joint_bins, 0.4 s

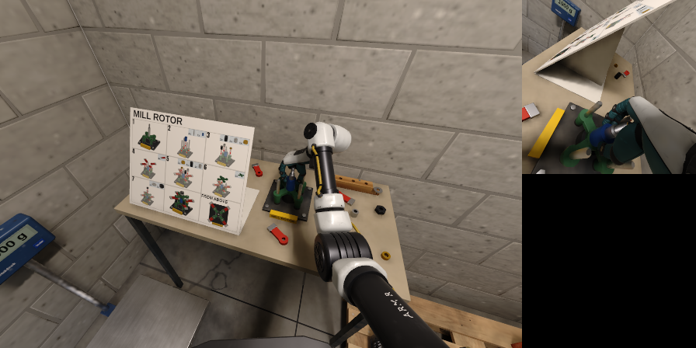R joints 50 0 72 31 -97 -48, 622 -135 111, 0 1 -100, 52 85 0, 26, tips 15 25 124, 24 65 126, 6 66 125, -10 42 57, -22 42 51. Torso joints 364. Base. Camera 90 -6 622, 74 -3 -67, -4 -100 0

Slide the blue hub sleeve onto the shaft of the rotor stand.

136 128 135 129 115 136 98 127 116 129 129 138 129 128 137 129 128 128 129 128 128 128 128 128 128 128
